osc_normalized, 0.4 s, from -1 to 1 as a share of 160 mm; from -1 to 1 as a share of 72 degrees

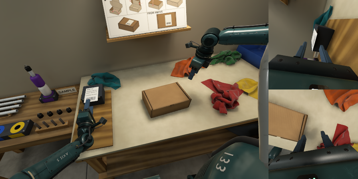R 553 -178 164, 14 1 -99, 57 -82 7, 52. L 548 396 90, 100 -4 -6, -6 0 -100, 44. Base. Camera 83 212 600, 71 -9 -70, -20 -98 -7

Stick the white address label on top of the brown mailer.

[0.000, 0.000, 0.000, 0.000, 0.000, 0.000, 0.06, 0.203, -0.017, 0.000, 0.000, 0.000, 0.000, 0.93, 0.000, 0.000, 0.000]
